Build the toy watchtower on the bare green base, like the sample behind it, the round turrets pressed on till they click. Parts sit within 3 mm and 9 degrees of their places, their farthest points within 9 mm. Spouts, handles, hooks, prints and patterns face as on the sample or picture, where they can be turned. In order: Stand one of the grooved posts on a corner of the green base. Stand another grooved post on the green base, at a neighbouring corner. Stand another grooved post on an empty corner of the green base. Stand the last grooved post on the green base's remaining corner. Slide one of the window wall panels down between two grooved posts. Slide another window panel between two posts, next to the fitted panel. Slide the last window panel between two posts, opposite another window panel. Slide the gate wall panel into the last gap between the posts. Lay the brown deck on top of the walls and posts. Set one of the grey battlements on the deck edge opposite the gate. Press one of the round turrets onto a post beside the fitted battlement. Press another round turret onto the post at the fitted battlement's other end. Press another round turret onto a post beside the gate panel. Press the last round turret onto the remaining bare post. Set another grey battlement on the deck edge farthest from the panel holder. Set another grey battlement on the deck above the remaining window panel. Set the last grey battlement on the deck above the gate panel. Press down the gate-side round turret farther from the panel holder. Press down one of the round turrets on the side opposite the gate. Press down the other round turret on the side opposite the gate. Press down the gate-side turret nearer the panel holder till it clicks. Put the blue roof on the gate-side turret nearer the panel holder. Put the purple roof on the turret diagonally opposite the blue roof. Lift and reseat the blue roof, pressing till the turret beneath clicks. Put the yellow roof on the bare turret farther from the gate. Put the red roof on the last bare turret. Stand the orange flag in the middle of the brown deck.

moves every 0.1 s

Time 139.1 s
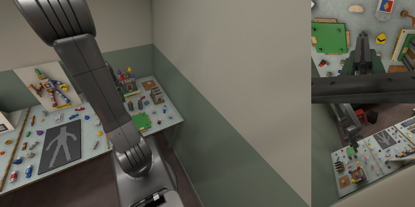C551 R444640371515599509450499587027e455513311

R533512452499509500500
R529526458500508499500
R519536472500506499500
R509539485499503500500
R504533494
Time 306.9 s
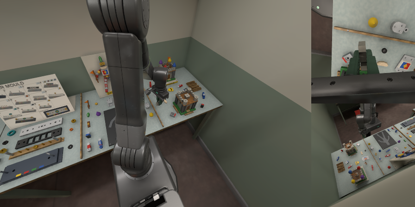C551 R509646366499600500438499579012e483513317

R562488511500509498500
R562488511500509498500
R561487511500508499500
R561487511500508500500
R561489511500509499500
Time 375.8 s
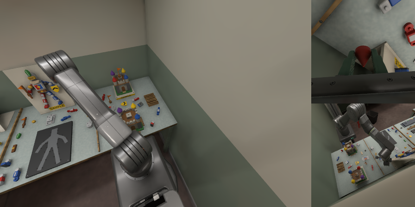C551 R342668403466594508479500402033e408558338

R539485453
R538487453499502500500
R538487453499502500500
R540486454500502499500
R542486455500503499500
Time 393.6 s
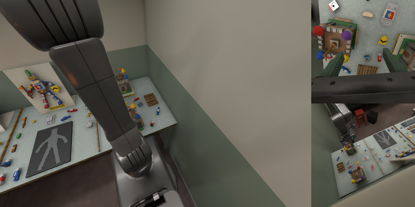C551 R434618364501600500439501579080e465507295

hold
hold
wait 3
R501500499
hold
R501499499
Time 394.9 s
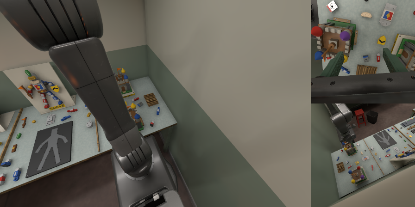C551 R434618365500600500439500579080e465507295

hold
hold
hold
hold
hold
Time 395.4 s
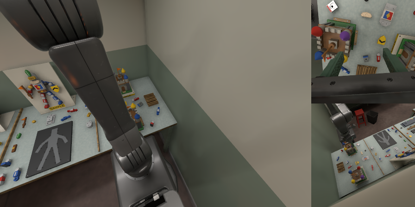C551 R434618365500600500439500579080e465507295

done
